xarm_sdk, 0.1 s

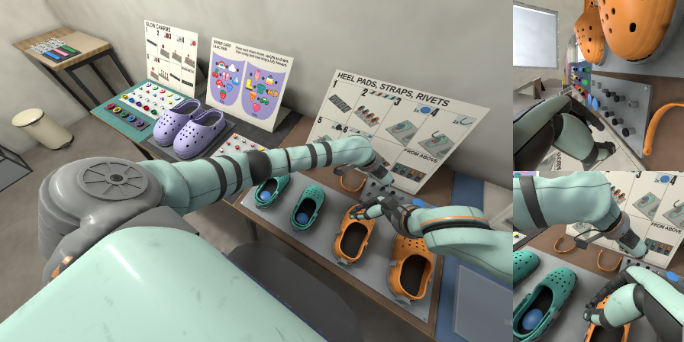R 371 -56 125, -28 51 -81, 94 -1 -33, 1, tips 13 29 105, 13 49 106, 6 37 55. L 576 -96 53, 58 -15 -80, 25 97 0, 11, tips 13 -23 104, 13 -56 105, 6 -37 63. Base. Camera 95 41 594, 43 35 -83, 57 -82 -5
right.set_servo_cartesian([370.6, -55.6, 125.0, -157.9, -28.9, 78.5])
right.set_gripper_position(16)
right.move_thumb(12.6, 28.7, 104.8)
right.move_index(13.1, 48.7, 106.1)
right.move_middle(5.7, 36.9, 55.2)
left.set_servo_cartesian([576.3, -96.3, 53.3, 179.9, 36.8, 165.5])
left.set_gripper_position(114)
left.move_thumb(12.6, -23.0, 104.4)
left.move_index(13.0, -56.1, 105.1)
left.move_middle(5.6, -36.6, 62.9)
base.move(0.0, 0.0, 0.0)

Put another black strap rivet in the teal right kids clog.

right.set_servo_cartesian([363.1, -17.9, 112.9, -156.3, -38.5, 79.2])
right.set_gripper_position(0)
right.move_thumb(13.7, 37.1, 102.3)
right.move_index(14.2, 40.6, 103.5)
right.move_middle(5.7, 36.8, 55.0)
left.set_servo_cartesian([576.3, -98.4, 41.5, 180.1, 37.9, 165.5])
left.set_gripper_position(116)
left.move_thumb(12.7, -23.0, 104.4)
left.move_index(12.9, -56.3, 105.1)
left.move_middle(5.6, -36.6, 63.0)
